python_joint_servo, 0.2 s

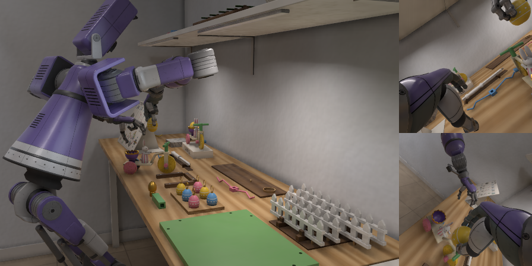R joints 137 48 -107 140 75 -47 30, 361 -28 242, 10 -4 -99, 37 93 0, 39, tips 15 19 124, 23 72 125, 6 74 125, -10 42 56. L joints 86 85 -90 128 11 -14 63, 448 212 136, 34 -24 -91, -75 51 -41, 75, tips 15 -1 124, 24 -92 125, 7 -92 125, -10 -40 66. Torso joints 431. Base. Camera -693 -1309 476, 72 68 -17, 69 -73 0
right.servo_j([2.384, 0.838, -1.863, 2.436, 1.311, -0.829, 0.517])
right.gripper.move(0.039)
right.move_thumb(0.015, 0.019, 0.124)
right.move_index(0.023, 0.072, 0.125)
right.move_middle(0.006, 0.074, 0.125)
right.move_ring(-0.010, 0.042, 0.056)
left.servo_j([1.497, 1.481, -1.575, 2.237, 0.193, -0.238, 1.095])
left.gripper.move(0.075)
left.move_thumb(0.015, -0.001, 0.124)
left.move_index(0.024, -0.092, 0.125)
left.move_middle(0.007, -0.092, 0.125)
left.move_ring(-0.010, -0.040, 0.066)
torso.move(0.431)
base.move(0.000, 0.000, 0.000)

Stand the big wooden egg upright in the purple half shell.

right.servo_j([2.344, 0.624, -1.802, 2.383, 1.272, -0.837, 0.610])
right.gripper.move(0.024)
right.move_thumb(0.016, 0.029, 0.122)
right.move_index(0.023, 0.068, 0.124)
right.move_middle(0.006, 0.069, 0.124)
left.servo_j([1.496, 1.481, -1.575, 2.237, 0.191, -0.236, 1.097])
left.move_thumb(0.015, -0.002, 0.124)
left.move_index(0.024, -0.091, 0.125)
left.move_middle(0.006, -0.092, 0.125)
